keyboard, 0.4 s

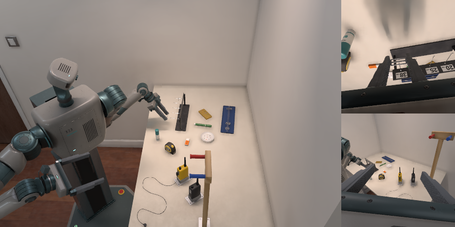R -364 976 760, 77 27 58, 55 20 -81, 128. L -93 1363 1488, 53 84 -7, 16 -2 99, 43. Base. Camera 2249, -3 67 74, 100 4 0

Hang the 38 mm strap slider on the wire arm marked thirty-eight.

L> d4 f5 k1 x6
